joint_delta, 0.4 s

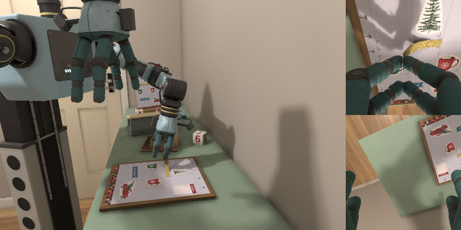R joints -19 125 30 116 123 -82 -51, 400 -283 322, 0 0 -100, 0 100 0, 112, tips 19 -66 131, 19 66 131, -19 66 131, -19 -66 131. L joints 59 22 -79 93 -104 86 -2, 391 -1 61, -21 -17 -96, 36 -93 9, 0, tips 18 5 130, 19 -6 131, -19 -5 130, -19 6 130. Torso joints 729. Base. Camera 597 -616 367, -24 94 -26, 97 24 -3

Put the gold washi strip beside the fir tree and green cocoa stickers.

L510464476450502541510500t500491495i500514493m500514492r500487493 B500500500
